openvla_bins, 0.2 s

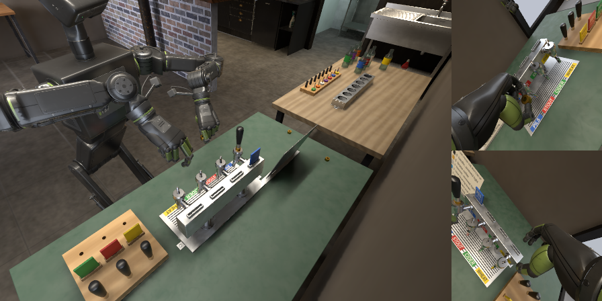R -143 19 636, -3 72 69, 93 28 -25, 50, tips 15 14 124, 24 79 125, 6 79 125, -10 40 66, -22 39 59. L -84 -42 874, -3 73 69, -35 -65 67, 8, tips 18 -31 107, 18 -62 108, 6 -45 63, -10 -42 56, -22 -42 51. Base. Camera 1590, 3 -73 -69

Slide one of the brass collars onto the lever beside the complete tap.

128 128 128 128 128 128 134 128 128 128 128 128 128 128 128 128 128 128 128 128 128 128 147 136 104 129 121 122 0 128 128 128 128 128 128 128 128 128 128 128 128 128 128 128 128 128 128
